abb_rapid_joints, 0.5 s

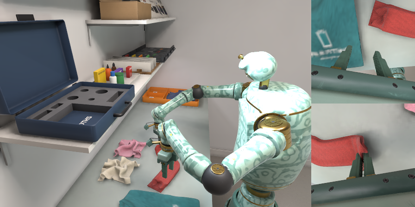R joints 90 19 -106 62 127 -81 26, 564 -117 846, -11 16 -98, 59 -79 -19, 5. L joints 82 52 -75 109 122 -118 77, 463 247 961, -1 -1 -100, -32 -95 1, 51. Torso joints 316. Base. Camera 348 1017 1606, 20 -90 -38, -98 -22 0
T_ROB_R: MoveAbsJ [90.5,18.9,-106.3,62.1,127.5,-81.4,26.2], vmax, fine, tool0;
T_ROB_R: g_MoveTo 5.3;
T_ROB_L: MoveAbsJ [82.2,51.8,-74.7,109.3,122.0,-117.7,77.1], vmax, fine, tool0;
T_ROB_L: g_MoveTo 51.2;
Set_torso [315.9];
Set_base [0.0,0.0,0.0];

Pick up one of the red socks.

T_ROB_R: MoveAbsJ [95.0,19.8,-107.2,71.3,125.9,-82.7,31.5], vmax, fine, tool0;
T_ROB_R: g_MoveTo 4.2;
